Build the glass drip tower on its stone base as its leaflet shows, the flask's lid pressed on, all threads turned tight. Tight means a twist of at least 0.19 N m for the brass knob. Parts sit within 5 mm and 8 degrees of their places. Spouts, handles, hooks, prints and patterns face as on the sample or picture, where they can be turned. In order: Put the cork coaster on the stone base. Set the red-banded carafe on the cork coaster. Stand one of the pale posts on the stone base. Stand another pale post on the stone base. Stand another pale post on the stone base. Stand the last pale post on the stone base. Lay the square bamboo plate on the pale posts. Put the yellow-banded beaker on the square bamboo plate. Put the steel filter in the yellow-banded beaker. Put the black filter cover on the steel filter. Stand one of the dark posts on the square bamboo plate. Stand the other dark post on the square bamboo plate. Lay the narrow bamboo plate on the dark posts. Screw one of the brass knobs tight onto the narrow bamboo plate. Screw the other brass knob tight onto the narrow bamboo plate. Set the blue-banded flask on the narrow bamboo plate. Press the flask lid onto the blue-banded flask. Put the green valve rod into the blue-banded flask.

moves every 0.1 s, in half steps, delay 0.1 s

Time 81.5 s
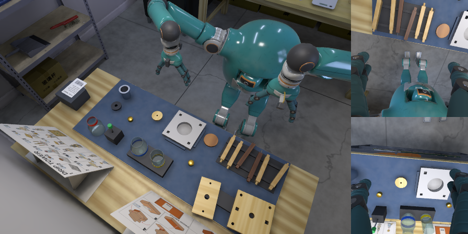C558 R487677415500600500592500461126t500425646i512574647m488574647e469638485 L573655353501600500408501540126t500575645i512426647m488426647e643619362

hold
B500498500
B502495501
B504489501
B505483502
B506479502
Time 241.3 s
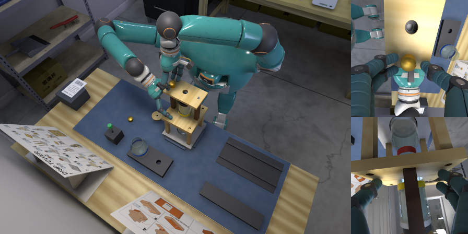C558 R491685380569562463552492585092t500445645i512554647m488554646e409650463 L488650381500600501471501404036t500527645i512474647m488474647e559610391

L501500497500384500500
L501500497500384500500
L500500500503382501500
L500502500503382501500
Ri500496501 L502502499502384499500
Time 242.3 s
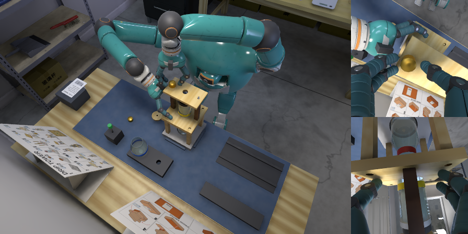C558 R491685380569562463552492585092t500445646i512554646m488554646e409651463 L488650381500600500600500491036t500527645i512474647m488474647e560609391

hold
Ri500496501
Ri500496502
L497500497
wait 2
Rt500501501
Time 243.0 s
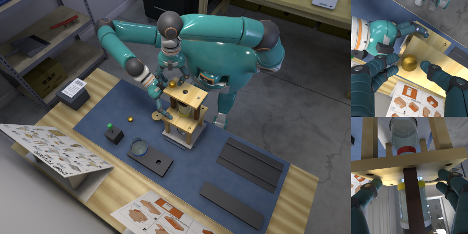C558 R491685380569562464552492585092t500445646i512554647m488554646e409651462 L488650381500600500600500490036t500527645i512474647m488474647e560609391

hold
L499502498
L501504497
Ri500496500 L504506499t500497500i500503500m500503500
Lt500496500i500505500m500505500
Lt500496500
Lt500496500i500505500m500505500
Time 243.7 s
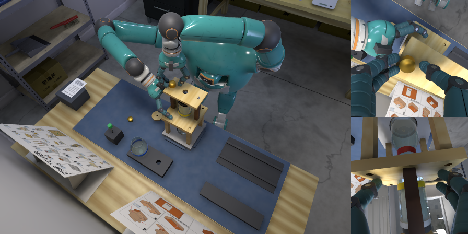C558 R491685380569562463552492585092t500445646i512554647m488554646e409651463 L489651381500600500600500490029t500524645i512478647m488478647e561609391

Rt500502500 Lt500496500i500505500m500505500
Lt500496500i500505500m500505500
Lt500496500i500505500m500502500
Lt500498500i500501500m500499500
Lt500490496i500508497m500508497
Lt500479491i500517493m500518493
Rt500502500 L499502498500506500500t500476489i500520492m500521492
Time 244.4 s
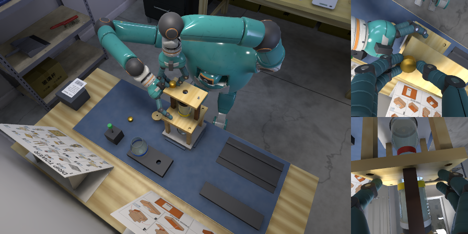C558 R491685380569562463552492585092t500445646i512554646m488554646e409651463 L489651381500600500600500490019t500518645i512483646m488482646e561609391

L499500496500544500500t500480491i500516494m500517494
L499500496500590500500t500480491i500516494m500517494
L499500496500612500500t500479490i500517493m500518493
Ri500495501 L499500496499616498500
L497500497499618498500
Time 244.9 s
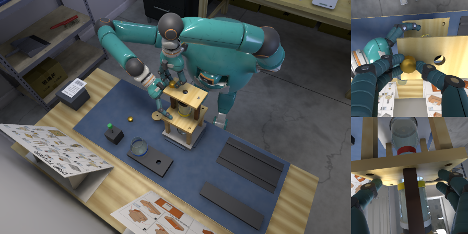C558 R491685380569562463552492585092t500445645i512554646m488554646e409651463 L488651381500600501563500423018t500518645i512484646m488482646e560613386

L497500499500618500500
L497502499498618501500t500478490i500518493m500519493
L497500499498618501500
L497500499499618498500
L497502499499618498500t500478489
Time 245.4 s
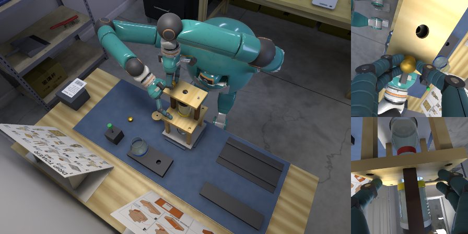C558 R491685380569562463552492585092t500445645i512554646m488554646e409651463 L488651381500600500458501409017t500518645i512484646m488483646e557619382

L496502501500618500500
L498502501500616500500t500476488i500519492m500520492
L498502501498618501500
L498502501498618501500i500520491m500521491
L499502503499616498500t500474486i500521490m500523490
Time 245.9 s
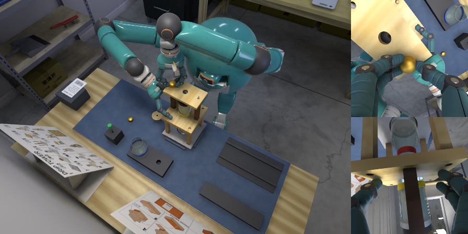C558 R491685380569562463552492585092t500445645i512554646m488554646e409651463 L487651381500600500400500498017t500517645i512484646m488483646e555623379

L501502502499618498500t500473486i500522490
L500500500498618501500e500508494
Ri500494501 L502500499498618501500t500472485m500524490e506498498
L502502499500618500500i500523490e506498498
L502502499500618500500
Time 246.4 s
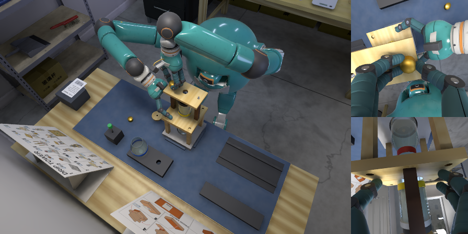C558 R491685380569562463552492585092t500445645i512554646m488554646e409651463 L488651382500600499454500589017t500517644i512484646m488483646e555625378

L502500499500618500500e503500497
L502500499500618500500
L501502497500618500500
L501502497500618500500e501500497
L501502497500616500500
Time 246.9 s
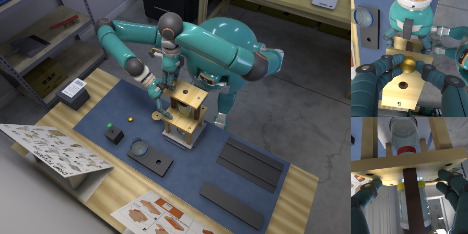C558 R491685380569562463552492585092t500445645i512554646m488554646e409650463 L488651382500600500560500580017t500517644i512484646m488483646e555626376

L501502497498616501500e499504496
L499502496500608500500
L499500496500592500500e498502501
Ri500494502 L499500498500556500500
L499500498500520500500
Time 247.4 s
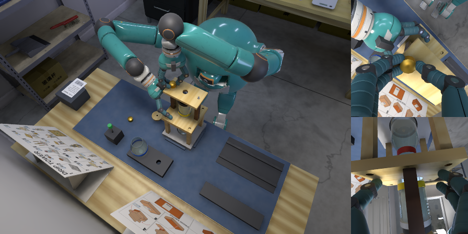C558 R491685380569562463552492585092t500445645i512554647m488554646e409651463 L488651381499600500600501506017t500517644i512484646m488483646e555627376

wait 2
Rt500502501i500494501 Lt500477489i500519492m500520492
Lt500491497i500507498m500508498
Lt500501500i500499500m500499500
Lt500502500i500498500m500498500
Ri500494500 Lt500503500i500497500m500497500
Rt500502500 Lt500503500i500497500m500496500
L499502498t500508500i500491500m500492500
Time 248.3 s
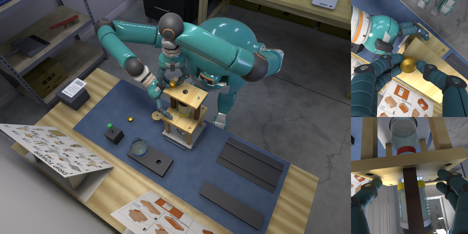C558 R491685380569562464552492585092t500445646i512554647m488554646e409651463 L488651381499600500600501504023t500520645i512481647m488480647e554627376

hold
Li500494500m500496500
hold
L499500498500494500500
L499500498500456500500t500500501
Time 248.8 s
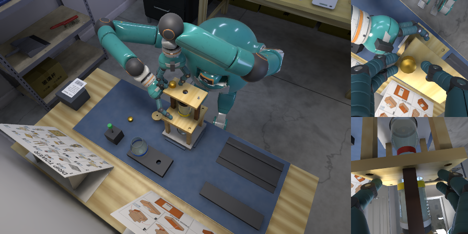C558 R491685380569562463552492585092t500445646i512554646m488554646e409651463 L488651381499600500600501505038t500528645i512473647m488473647e554627376

Rt500503500 L499502496500412500500
L499502496502390499500
Ri500495501 L497500499502386499500e508482510
L498500501500384500500
Ri500494501 L498500501500384500500
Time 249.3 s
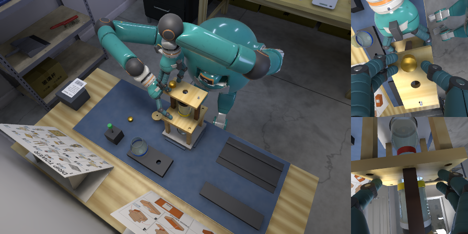C558 R491685380569562463552492585092t500445645i512554646m488554646e409651463 L488651381500600500560500580038t500528646i512473647m488473647e556623378

L497500499502384499500
L497500497502386499500
L497500499500384500500e507480515
L497500499500384500500
L497500497500386500500
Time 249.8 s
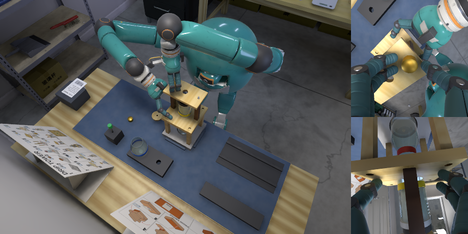C558 R491685380569562463552492585092t500445645i512554646m488554646e409651463 L488651381501600500456500590038t500528646i512473647m488473647e557619381

L497502497500386500500
L497502497500386500500e507480516
L499500496501386502500
L499500496501384502500
L501502496500384500500
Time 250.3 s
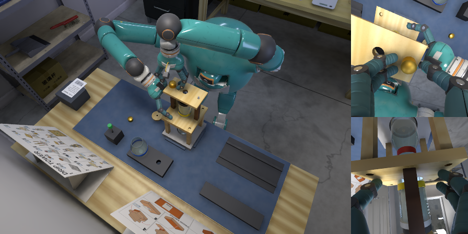C558 R491685380569562463552492585092t500445645i512554646m488554646e409650463 L488651381500600500400500502038t500528646i512473647m488473647e559614385

Rt500503501 L499500498500386500500
L499500498502386499500e504482524
L501500497502386499500
L501500497500384500500
L501500497500384500500e503492510
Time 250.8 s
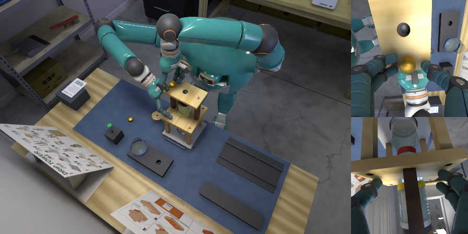C558 R491685380569562463552492585092t500445646i512554646m488554646e409650463 L488651380501600500453501412038t500528646i512473647m488473647e560610391

L501500497500384500500
Ri500493501 L501502497501386502500
L502502499501386502500
L502500499502384499500
L500500500502384499500
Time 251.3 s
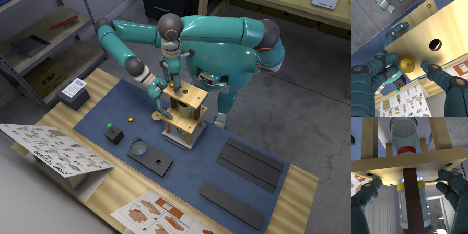C558 R491685380569562463552492585092t500445646i512554646m488554646e409650463 L489651380500600500557500418038t500528646i512473647m488473647e560609391

L498502501500384500500
L500502500500390500500
L499500498500430500500
L499500498501474502500
Ri500493502
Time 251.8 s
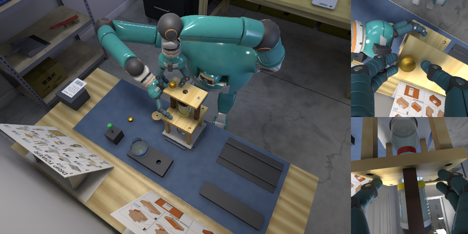C558 R491685380569562463552492585092t500445646i512554646m488554646e409650463 L489651381501600500599499490038t500528646i512473647m488473647e561609391

L499500498500500500500
Rt500502500
Ri500493501
L500502500
L499504503t500496500i500504500m500503500
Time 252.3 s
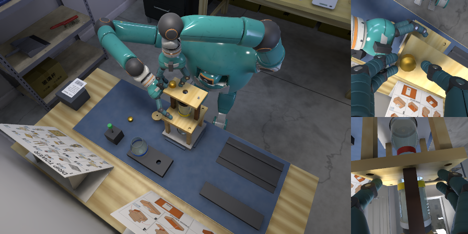C558 R491685380569562464552492585092t500445645i512554647m488554646e409650463 L489651381500600500600500490038t500528646i512473647m488473647e561609391

Lt500494500i500505500m500505500
Rt500503500 Li500505500m500505500
Lt500494500i500505500m500505500
Lt500494500i500505500m500505500
Ri500494500 Lt500494500i500505500m500505500
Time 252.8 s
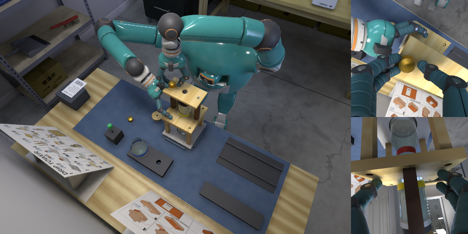C558 R491685380569562464552492585092t500445645i512554647m488554646e409651462 L489652381500600500600500490025t500520646i512479647m488479647e561609391

Lt500494500i500502500m500505500
Lt500498499m500501499
Lt500488495i500510497m500509497
Lt500478489i500519493m500518493
L499502498500506500500t500470482i500526488m500525489
L499500496500544500500t500471483i500524489
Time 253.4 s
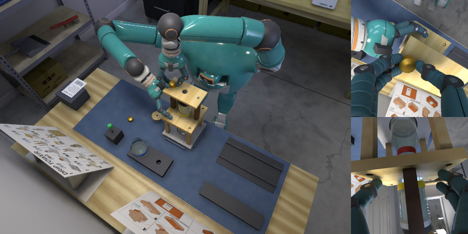C558 R491685380569562463552492585092t500445645i512554646m488554646e409650463 L489652381500600500599500490018t500516645i512482647m488482646e561609391

Rt500503501 L499500496500590500500t500471484
L499500496500612500500
Ri500493501 L499500496499618498500i500524490
L497500497499618498500
L497500499499618498500
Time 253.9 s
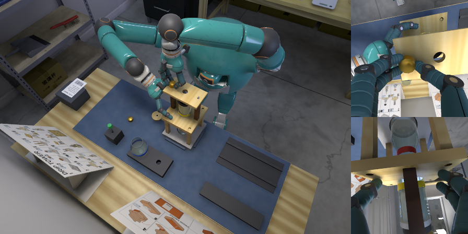C558 R491685380569562463552492585092t500445646i512554646m488554646e409650463 L488652381500600500554500416017t500516645i512482646m488482646e559614385

L497500499500616500500
L497502499500616500500
L497502499499618498500
L497502499497620499500
Ri500493501 L498502501498618501500
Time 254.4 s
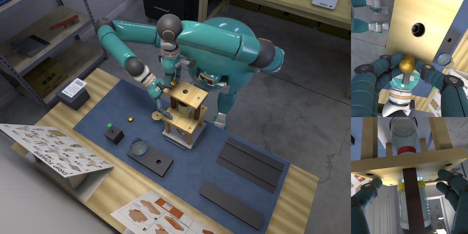C558 R491685380569562463552492585092t500445646i512554646m488554646e409650463 L488652381501600500448501415017t500516645i512482646m488482646e557620381

Ri500493502 L498502501500614500500
L497502499500588500500
L499502498500558500500
L499502498500542500500
R499500498500500500500 L499500498500488500500
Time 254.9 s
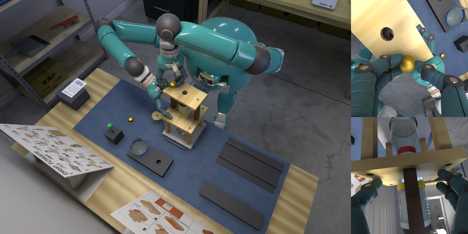C558 R491685380569562463552492585092t500445646i512554647m488554646e409650463 L487652381501600500402501479017t500516645i512482646m488483646e555623379

hold
Rt500503500
Rt500499500i500497500 L500500500
Ri500498499
Rt500497499i500499499 Lt500480491i500516494m500516494
Ri500500499 Lt500495498i500504499m500504499
Ri500501500 L500498500t500501500i500499500m500499500
